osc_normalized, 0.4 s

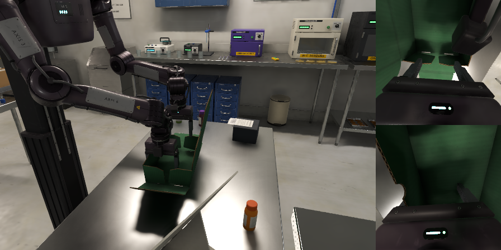R 423 -25 14, 2 0 -100, 100 4 2, 95. L 444 134 88, 3 0 -100, -100 -5 -3, 82. Base. Camera 718 -723 544, -24 87 -42, 96 26 -1

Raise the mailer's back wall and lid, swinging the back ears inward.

[0.002, 0.000, -0.001, 0.000, 0.000, 0.000, -0.73, -0.008, -0.003, -0.020, 0.009, -0.001, 0.000, 0.08, 0.000, 0.000, 0.000]
